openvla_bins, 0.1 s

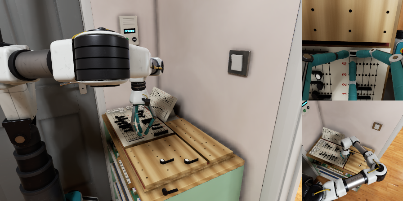R -40 143 800, 5 94 34, -100 2 8, 17, tips 0 -15 199, 13 7 199, -13 7 199. Base. Camera 1249, -5 -94 -34

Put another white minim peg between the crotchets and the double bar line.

135 132 117 126 93 115 24 128 128 128 128 128 128 128 128 128 128 128 128
